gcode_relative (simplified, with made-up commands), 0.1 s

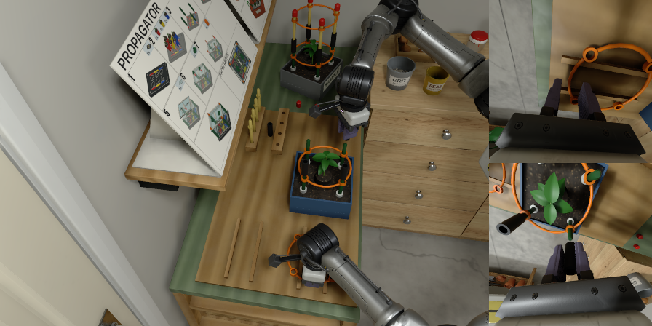R 443 -232 242, 0 0 -100, 26 -96 0, 18. L 586 103 63, 0 0 -100, -26 -97 -1, 30. Base. Camera 726 545 1093, 1 -63 -77, -100 7 -7

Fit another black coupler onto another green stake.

T1 G91 G1 X0.0 Y0.0 Z-6.1 A0.0 B0.0 C0.0 S0.0
